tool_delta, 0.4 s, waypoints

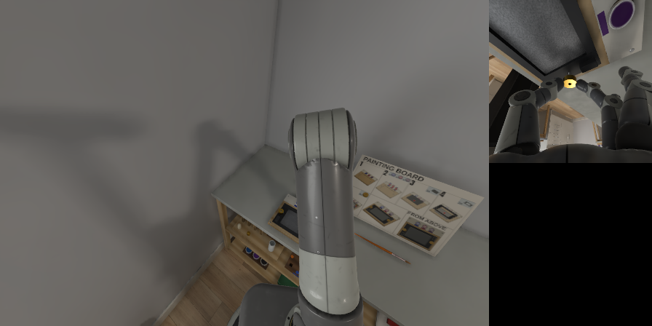R 342 745 360, 15 94 -31, 94 -5 32, 21, tips 0 -24 176, 30 94 176, 0 20 178, -30 95 177. Base. Camera 808, 0 68 73, 100 0 0

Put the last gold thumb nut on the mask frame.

R504499511500500500485t500506498i500500500m500491497r500500500 B500500500
